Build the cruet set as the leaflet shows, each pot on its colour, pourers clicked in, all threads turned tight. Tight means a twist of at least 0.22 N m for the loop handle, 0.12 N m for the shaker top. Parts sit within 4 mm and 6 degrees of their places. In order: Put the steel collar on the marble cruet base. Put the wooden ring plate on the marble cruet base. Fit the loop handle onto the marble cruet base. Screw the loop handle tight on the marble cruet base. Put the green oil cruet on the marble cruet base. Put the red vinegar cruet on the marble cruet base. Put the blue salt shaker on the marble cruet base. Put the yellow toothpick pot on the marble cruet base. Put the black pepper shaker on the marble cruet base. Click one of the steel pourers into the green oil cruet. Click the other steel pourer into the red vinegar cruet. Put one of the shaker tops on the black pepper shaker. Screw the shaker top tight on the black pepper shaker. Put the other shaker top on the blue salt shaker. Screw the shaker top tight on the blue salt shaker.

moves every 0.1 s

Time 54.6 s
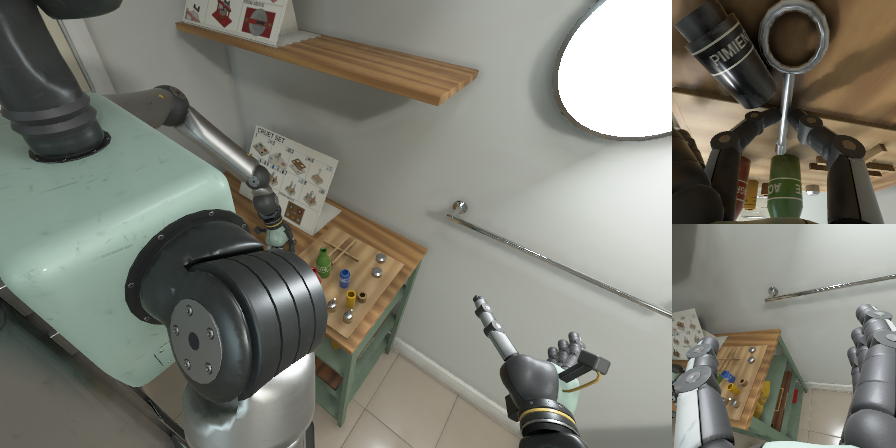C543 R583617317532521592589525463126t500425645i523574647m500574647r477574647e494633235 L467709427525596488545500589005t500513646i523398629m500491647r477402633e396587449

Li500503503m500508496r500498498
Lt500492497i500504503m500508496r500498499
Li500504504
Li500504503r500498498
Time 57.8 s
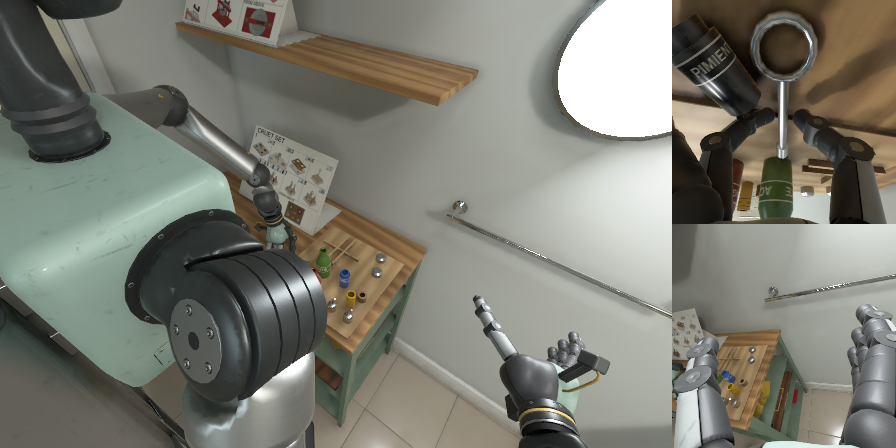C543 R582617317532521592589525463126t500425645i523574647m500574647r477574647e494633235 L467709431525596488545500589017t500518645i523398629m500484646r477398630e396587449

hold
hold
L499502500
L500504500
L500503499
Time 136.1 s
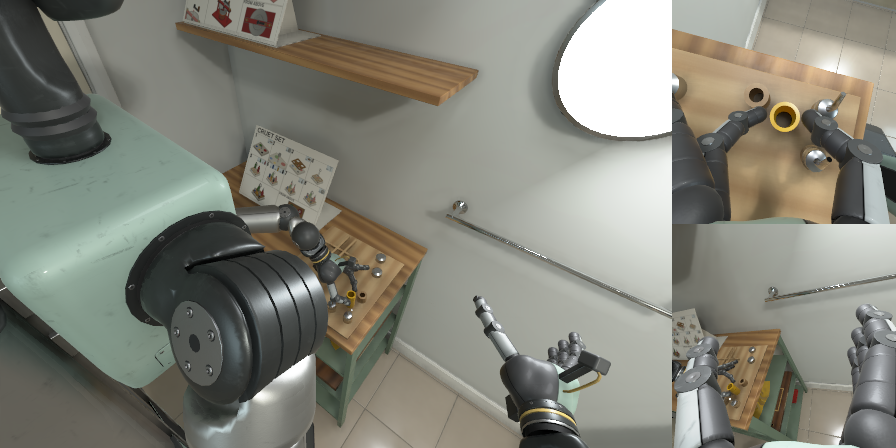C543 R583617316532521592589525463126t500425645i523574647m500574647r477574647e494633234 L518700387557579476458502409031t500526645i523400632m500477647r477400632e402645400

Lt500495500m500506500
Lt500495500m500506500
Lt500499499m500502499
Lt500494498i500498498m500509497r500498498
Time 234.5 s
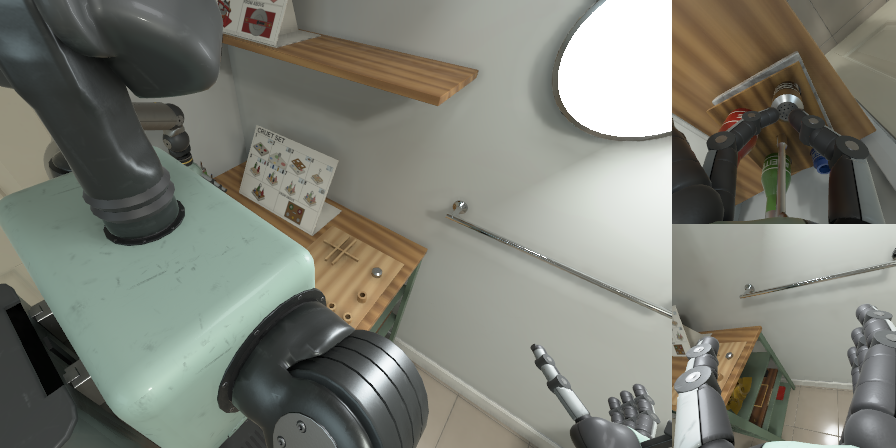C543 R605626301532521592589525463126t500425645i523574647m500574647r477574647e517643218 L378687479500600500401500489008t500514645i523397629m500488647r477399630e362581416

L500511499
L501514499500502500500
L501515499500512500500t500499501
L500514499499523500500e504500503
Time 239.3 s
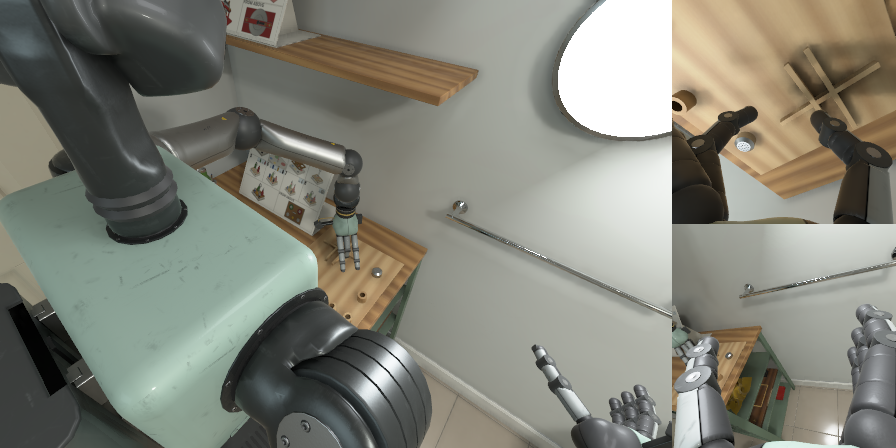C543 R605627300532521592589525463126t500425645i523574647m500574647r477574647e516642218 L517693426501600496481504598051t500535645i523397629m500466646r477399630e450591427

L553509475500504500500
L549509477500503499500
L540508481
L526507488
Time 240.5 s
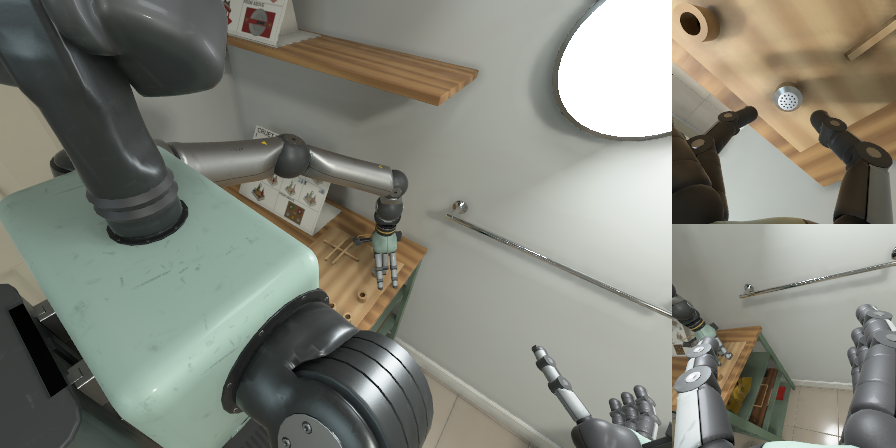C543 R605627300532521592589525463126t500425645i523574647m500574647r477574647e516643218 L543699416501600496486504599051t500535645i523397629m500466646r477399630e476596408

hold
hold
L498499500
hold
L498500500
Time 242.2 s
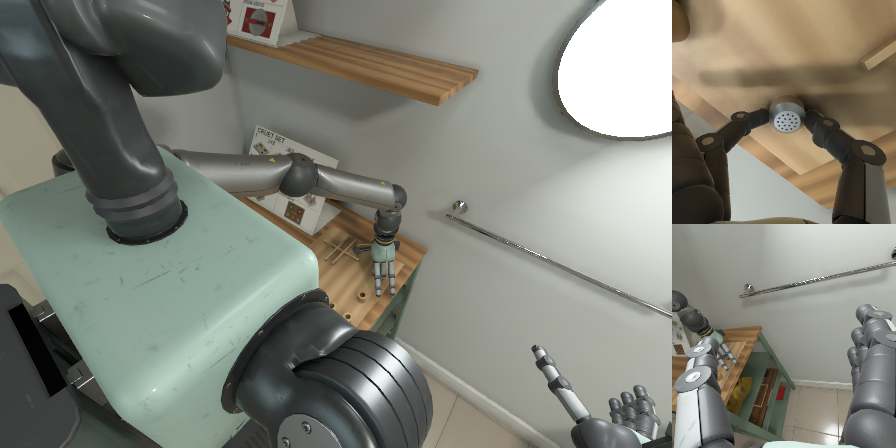C543 R605627300532521592589525463126t500425645i523574647m500574647r477574647e516643218 L544710417500600497486503599030t500527644i523403634m500480644r477404635e481603399

Li500506505m500527488r500507505
Lt500477492i500506505m500528488r500507505
Li500507504m500529488r500507504
Li500504503r500506504
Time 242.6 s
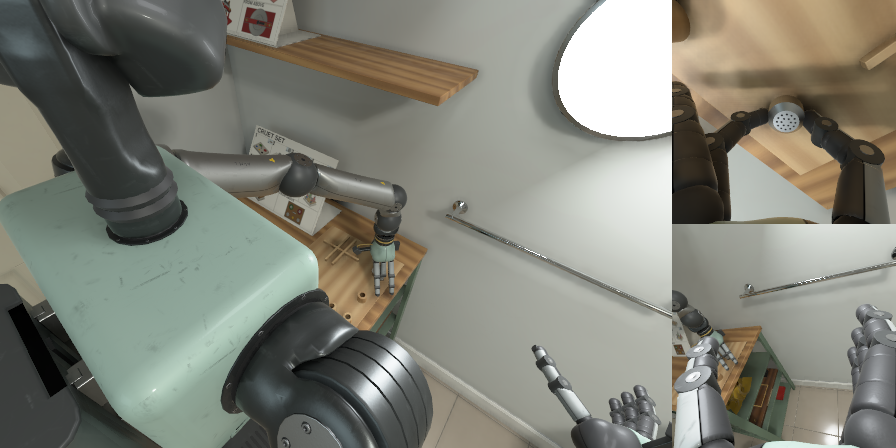C543 R605627300532521592589525463126t500425645i523574647m500574647r477574647e516643218 L544710416500600497486503599029t500526644i523412641m500480645r477412640e481603399

hold
Lm500530486r500505503
L498499499r500503501
L498492499
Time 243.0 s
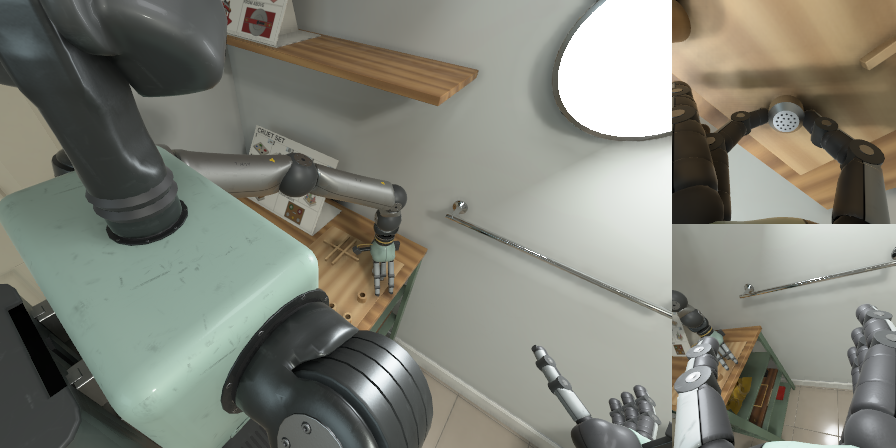C543 R605627300532521592589525463126t500425645i523574647m500574647r477574647e516643218 L544709416500600496486504599029t500526644i523411640m500480645r477417643e481603399

L498483499r500501500
L498478501r500504502
L497480500
L498487500
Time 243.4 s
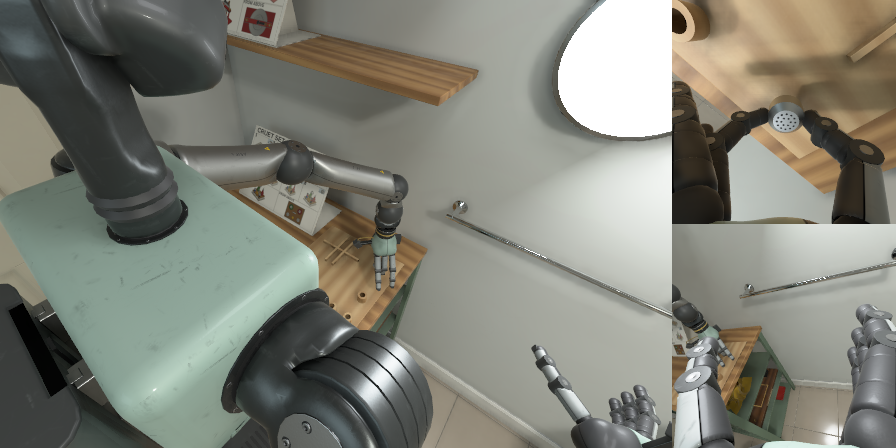C543 R605627300532521592589525463126t500425645i523574647m500574647r477574647e516643218 L544702416500600496486504599029t500526644i523411640m500480645r477420644e478598405

hold
L498499499
hold
hold
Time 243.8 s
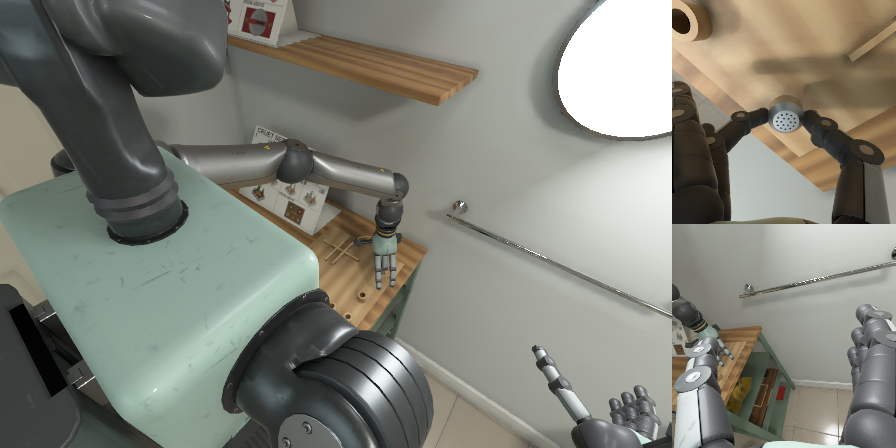C543 R605627300532521592589525463126t500425645i523574647m500574647r477574647e516643218 L543701416500600496486504599029t500526644i523411640m500480645r477421645e478597405

B499507500
B498521500
B497537500
B497548500
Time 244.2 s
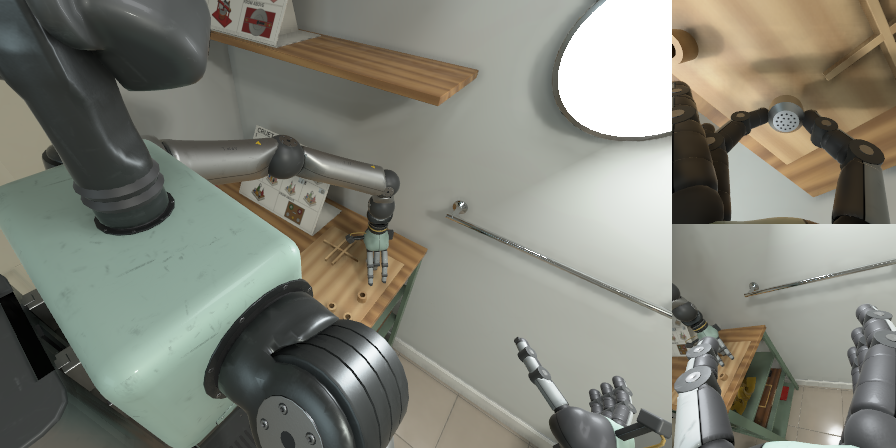C543 R597627306532521592589526463126t500425645i523574647m500574647r477574647e509643223 L535701422500600497486503599029t500526644i523411640m500480645r477421645e471597410

B497551500
B497547500
B497537499
B498522499
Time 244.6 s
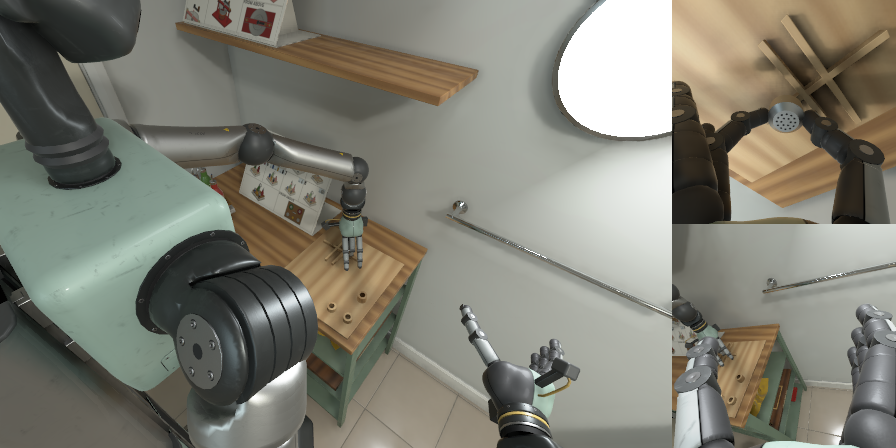C543 R579626319532521592589525463126t500425645i523574647m500574647r477574647e493643235 L518701435501600496486504599029t500526644i523411640m500480645r477421645e455597422

hold
hold
hold
hold
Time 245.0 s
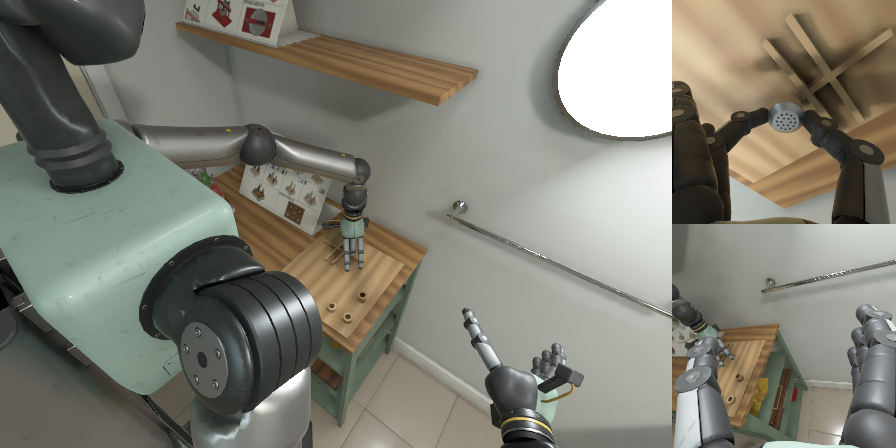C543 R581627317532521592589526463126t500425645i523574647m500574647r477574647e492643236 L520701433500600496486504599029t500526644i523411640m500480645r477421645e454597422

hold
hold
hold
hold
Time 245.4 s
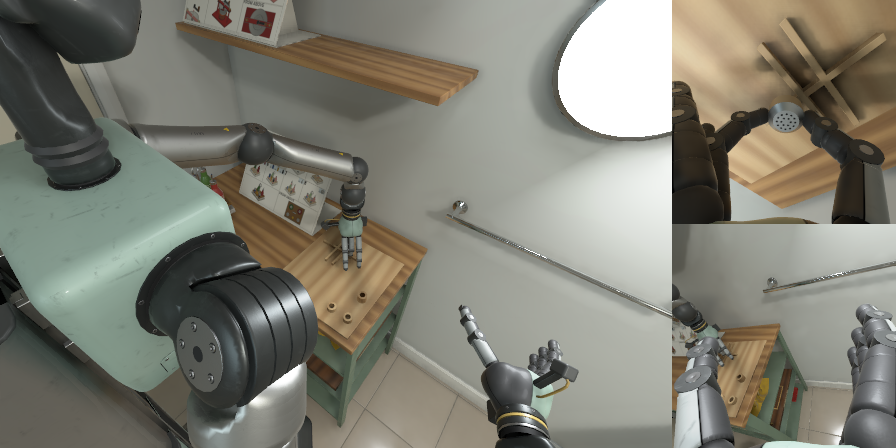C543 R580627318532521592589525463126t500425645i523574647m500574647r477574647e491643236 L519701434500600496486504599029t500526644i523411640m500480645r477421645e453597423

hold
hold
L497491501
L494483502
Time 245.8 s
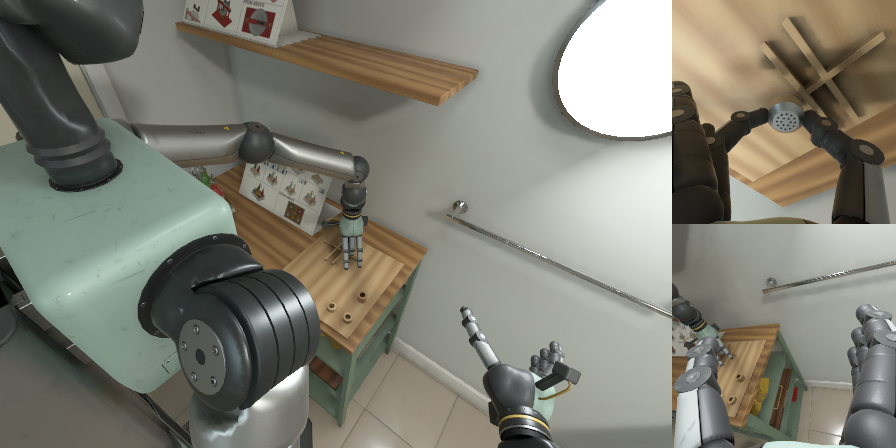C543 R580627318532521592589525463126t500425645i523574647m500574647r477574647e491643236 L519699434500600496486504599029t500526644i523411640m500480645r477421645e453597424

L483479504
L470481507
L455483513
L445486517
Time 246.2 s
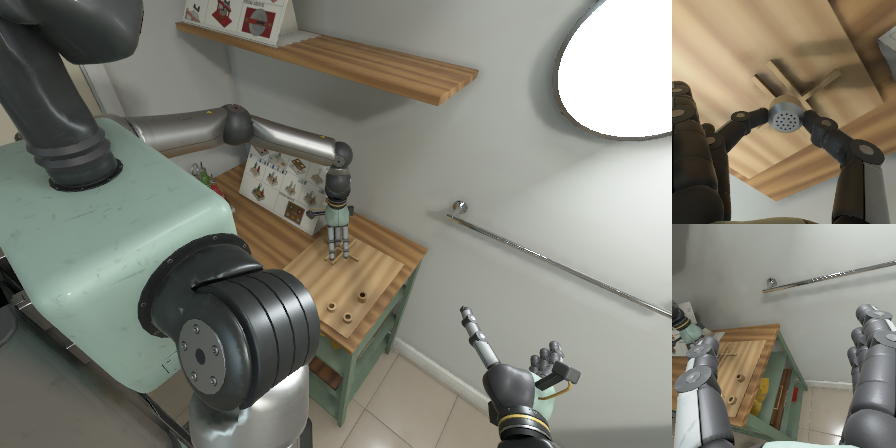C543 R580627318532521592589526463126t500425645i523574647m500574647r477574647e491643236 L504691438500600497486503599029t500526644i523411640m500480645r477421645e439592437

L439489518
L439492516500501500500
L438493516e445493523
L439495516e445491518
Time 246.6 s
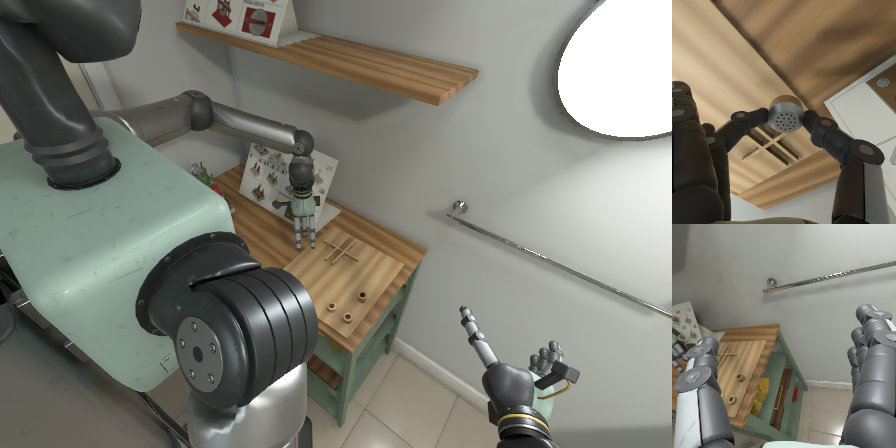C543 R580627318532521592589525463126t500425645i523574647m500574647r477574647e491642236 L477688444501600497487503599029t500526644i523411640m500480645r477421645e412590449

L439495518499501501500
L438495518
L439494518
L439495517500501500500
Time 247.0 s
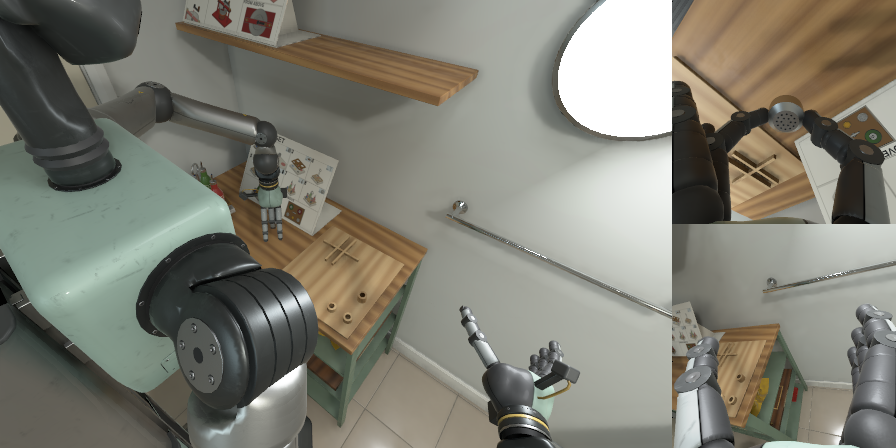C543 R580627318532521592589525463126t500425645i523574647m500574647r477574647e492643236 L450686450500600497488503599029t500526644i523411640m500480645r477421645e386586452

L439495517
L438495518
L439495518
L439495517500501501500e448488484
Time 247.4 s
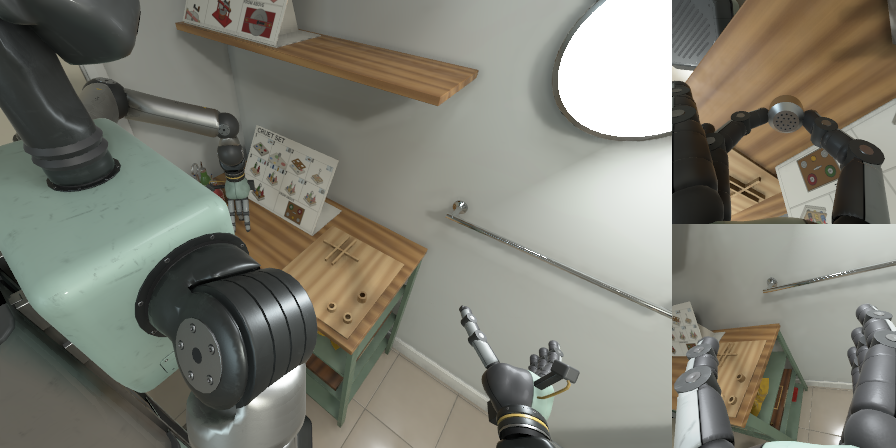C543 R580627318532521592589525463126t500425645i523574647m500574647r477574647e492643236 L423684457500600497489503599029t500526644i523411640m500480645r477421645e360583447

L440496517
L439496518
L439496517
L439495518500501500500
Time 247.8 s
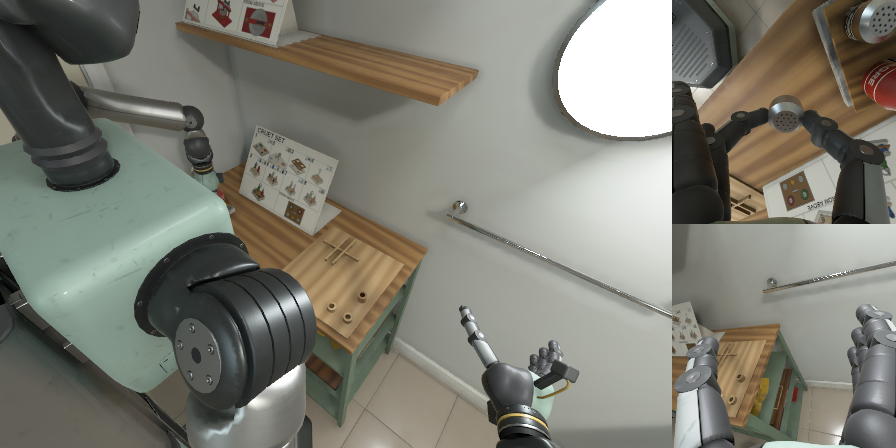C543 R580627318532521592589525463126t500425645i523574647m500574647r477574647e492643236 L397682463500600497490503599029t500526644i523411640m500480645r477421645e341580436

L440496520
L441496522
L444497526
L450499532
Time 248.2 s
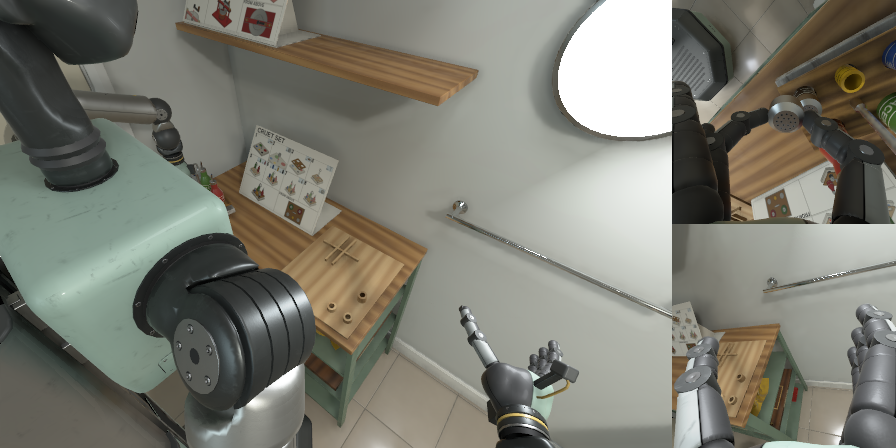C543 R580627318532521592589525463126t500425645i523574647m500574647r477574647e492643236 L371681473500600497490503599029t500526644i523411640m500480645r477421645e329578426

L460501542500501500500
L470502551
L480505554
L487507551501500501500e538505528
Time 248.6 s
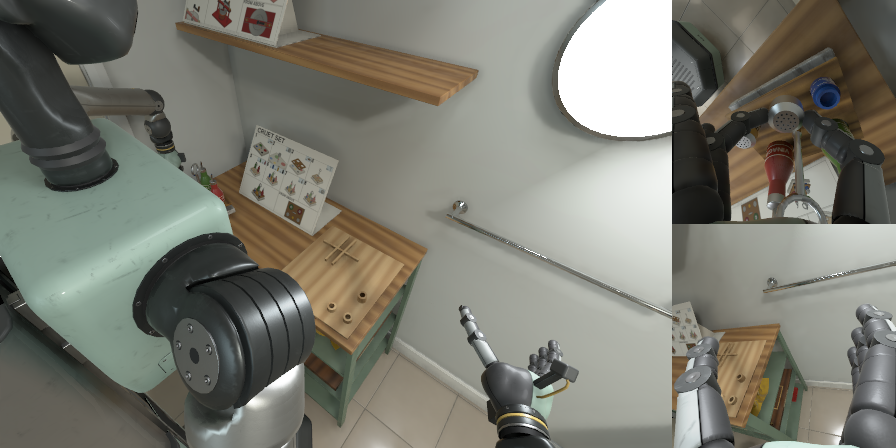C543 R580627318532521592589525463126t500425645i523574647m500574647r477574647e492643236 L358683494501600496491504600029t500526644i523411640m500480645r477421645e336579432

L493506539e535506522
L496503527e527505515
L497502510e514504508
L500499503
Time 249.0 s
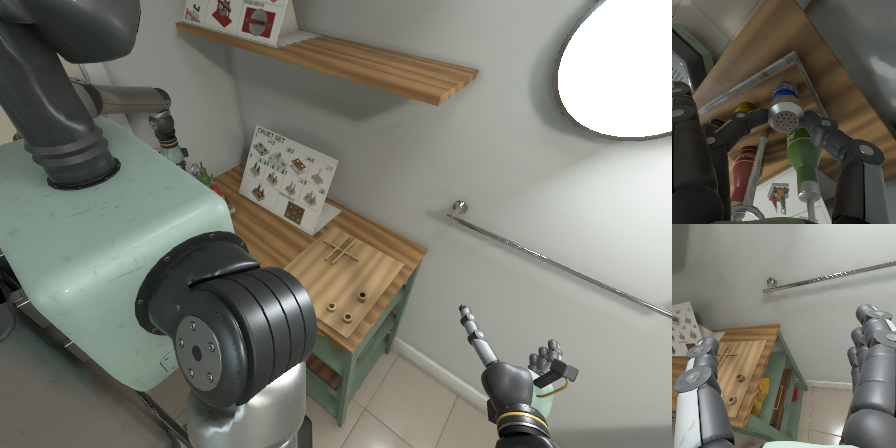C543 R580627318532521592589525463126t500425645i523574647m500574647r477574647e492643236 L355685505500600497491503600029t500526644i523411640m500480645r477421645e347581440

hold
hold
hold
hold
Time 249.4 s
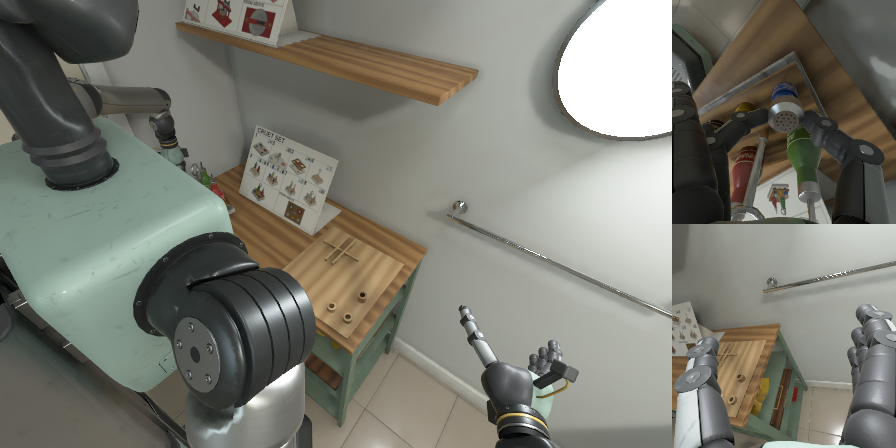C543 R580627318532521592589525463126t500425645i523574647m500574647r477574647e492643236 L355685505500600497491503600029t500526644i523411640m500480645r477421645e347582440

L501499498
L502499498t500479493m500531485r500501500
hold
hold
hold
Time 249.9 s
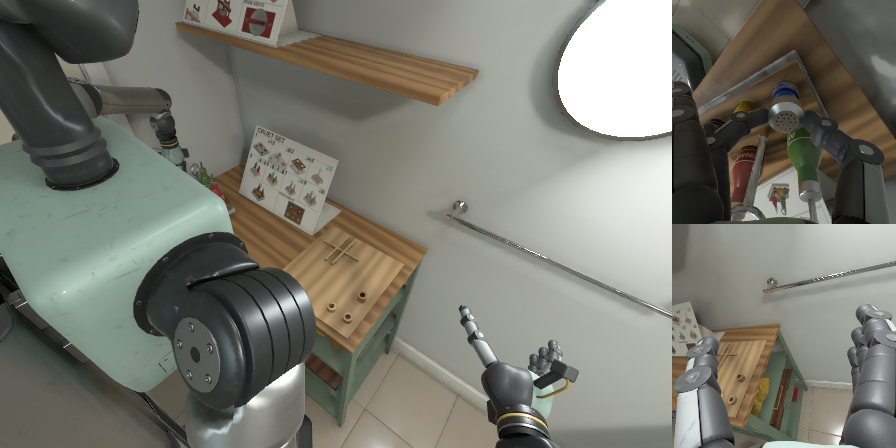C543 R580627318532521592589525463126t500425645i523574647m500574647r477574647e492643236 L356685504500600497491503600029t500526644i523411640m500480645r477422645e347582440

L500500499
L500502498
L501503498
L501504498
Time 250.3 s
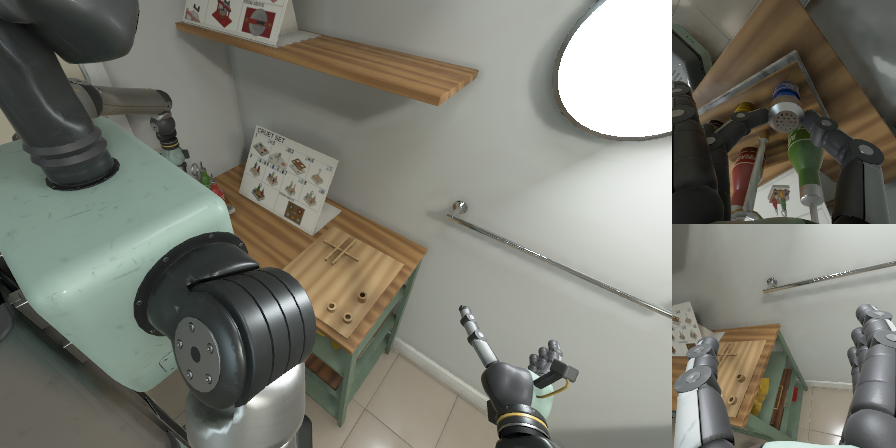C543 R580627318532521592589525463126t500425645i523574647m500574647r477574647e492643236 L356686504500600497492503600029t500526644i523411640m500480645r477422645e347582440

L501504498
L500505499
L500505499
L500504499
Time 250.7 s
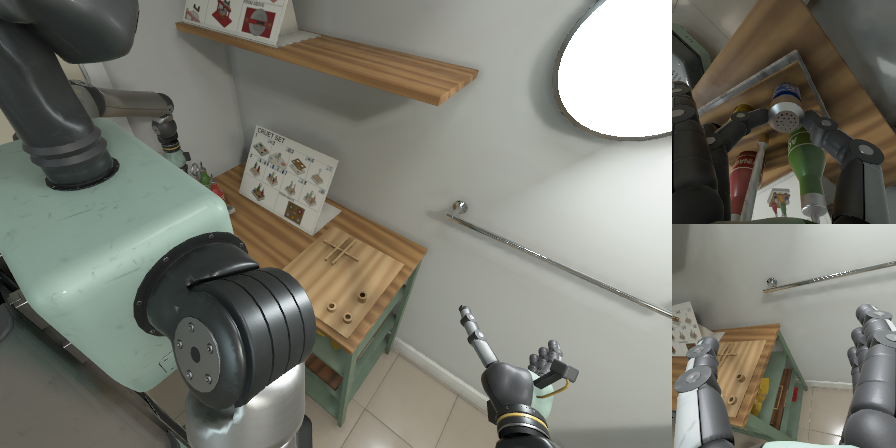C543 R580627318532521592589525463126t500425645i523574647m500574647r477574647e492643236 L356689504500600497491503600029t500526644i523411640m500480645r477422645e348583441

L500504499
L500504499
L500503499
L500499499
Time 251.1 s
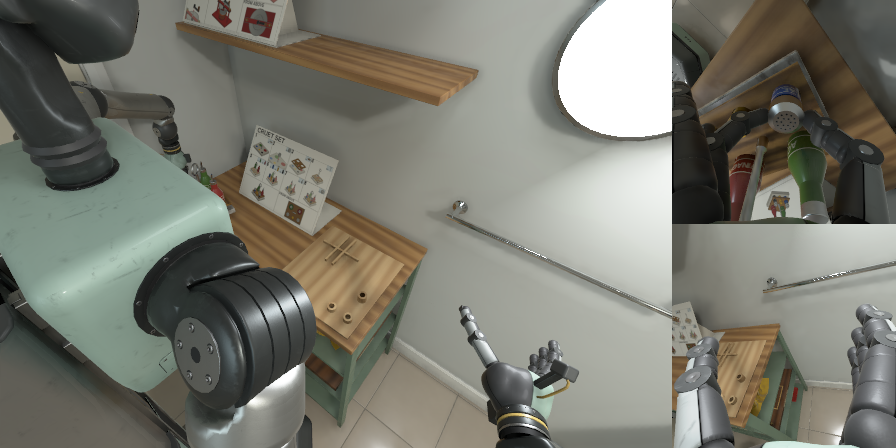C543 R580627318532521592589525463126t500425645i523574647m500574647r477574647e492643236 L356691504500600497491503600029t500526644i523411640m500480645r477422645e349584441

hold
hold
hold
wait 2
L499501498
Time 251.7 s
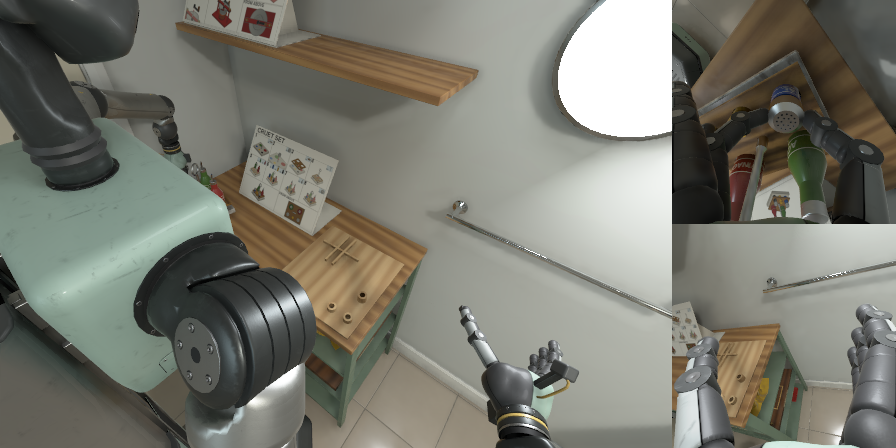C543 R580627318532521592589525463126t500425645i523574647m500574647r477574647e492643236 L356690504500600497491503600029t500526644i523411640m500480645r477422645e349584441

L499502499500503500500
L499502499500516500500
L499502499500531500500
L499501499500538500500
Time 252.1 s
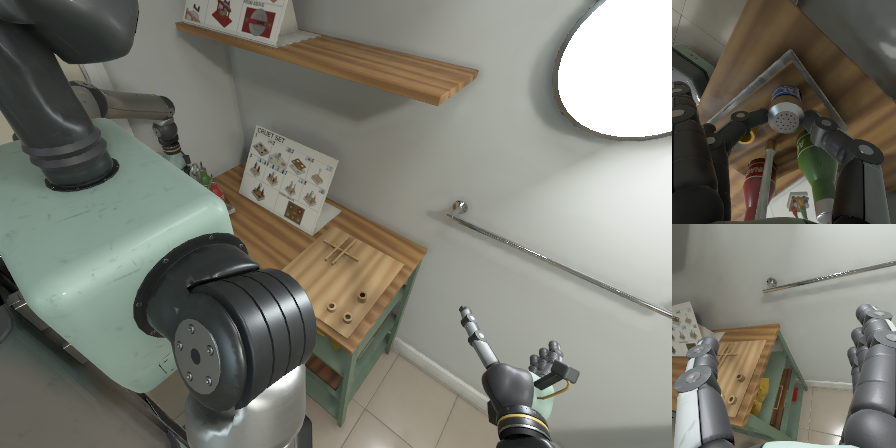C543 R580627318532521592589525463126t500425645i523574647m500574647r477574647e492643236 L356691504499600497515503599029t500526644i523411640m500480645r477422645e349584441

L499501500500539500500
L499502500500539501500
L500501499500536500500
L500501499500523500500
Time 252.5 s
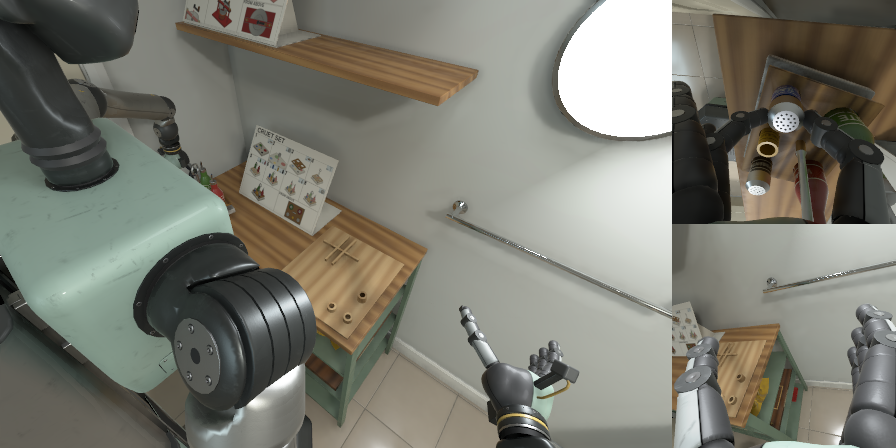C543 R580627318532521592589525463126t500425645i523574647m500574647r477574647e492643236 L356691504498600498565503576029t500526644i523411640m500480645r477422645e349582441

hold
L499501499500502500500
hold
hold
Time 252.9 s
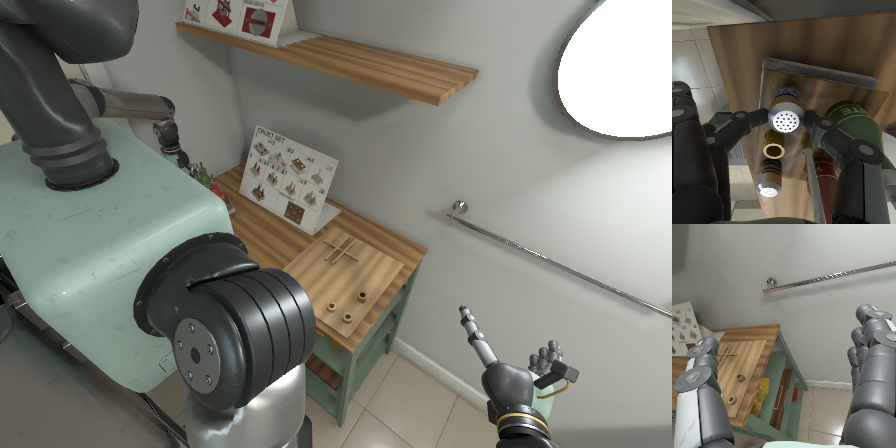C543 R580627318532521592589525463126t500425645i523574647m500574647r477574647e492643236 L356691504498600499571503570029t500526644i523411640m500480645r477422645e348582441

L500499499
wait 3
L500499499
hold
hold
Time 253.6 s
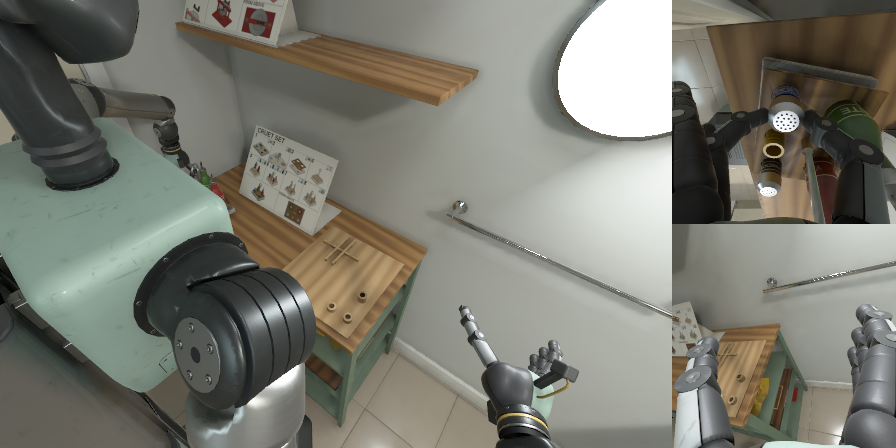C543 R580627318532521592589525463126t500425645i523574647m500574647r477574647e492643236 L356690504497600498571503570029t500526644i523411640m500480645r477422645e348582441

hold
Lt500480493m500529486
Lt500490498m500515495
Lt500501500m500501500
Lm500499500
hold
Lt500501500
Lm500499500
Lt500503500m500498500
